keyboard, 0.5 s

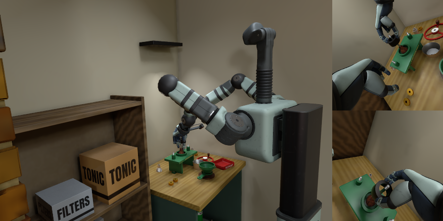R 67 445 1420, -10 96 -26, -93 0 38, 45, tips 12 11 105, 20 68 105, 5 70 105, -8 34 48. L 58 444 1256, 1 100 1, 54 0 -84, 19, tips 12 -17 104, 13 -62 105, 5 -36 63, -8 -34 55. Base. Camera 639, -1 18 98, 100 5 0

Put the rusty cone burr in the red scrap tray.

R> d11 r66 w29 e6 x15 ring 0 1 -1 L> d4 r76 w78 i3 e2 l5
